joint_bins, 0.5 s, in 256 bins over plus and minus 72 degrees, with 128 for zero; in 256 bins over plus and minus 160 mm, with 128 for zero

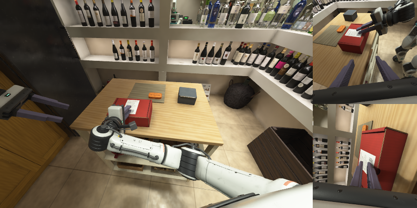R joints 40 -11 -62 83 -35 -97 -18, 579 30 104, 86 -29 -41, -39 14 -91, 13. L joints 67 49 -44 55 -68 99 -81, 551 302 173, 2 -77 -64, -100 -3 0, 70. Torso joints 388. Base. Head -14 42. Camera 151 -20 504, 72 -18 -67, -24 -97 0

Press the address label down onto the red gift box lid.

130 127 129 130 129 126 125 28 128 128 128 128 128 128 128 140 128 128 128 128 128 128
